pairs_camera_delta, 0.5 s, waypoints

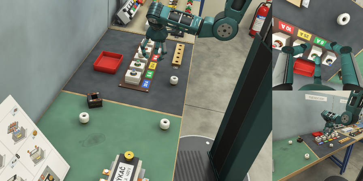R 82 -163 1244, -8 77 63, -33 57 -75, 47, tips 0 -32 152, 28 16 152, -27 16 153. Base. Camera 749, 8 -78 -62

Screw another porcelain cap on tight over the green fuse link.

position x=+63 y=+87 z=-57 rotation rx=+0.2 ry=-5.4 rz=-5.0 grip=+1 thumb thumb_x=+0 thumb_y=-1 thumb_z=+0 index index_x=+0 index_y=+0 index_z=+0 middle middle_x=+0 middle_y=-1 middle_z=+0 | base forward=+0 left=+0 turn_left=+0.0
